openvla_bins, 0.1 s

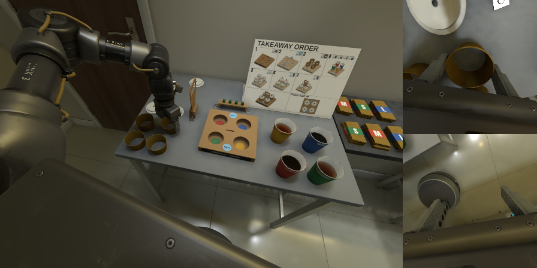R 578 197 250, 0 61 80, 92 31 -24, 110. L -135 -45 716, 0 60 80, 70 57 -43, 79. Base. Head 23 53. Camera 1379, 0 -61 -80

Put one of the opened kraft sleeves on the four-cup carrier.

128 128 128 128 128 128 255 130 121 118 128 128 128 179 128 128 128 128 128
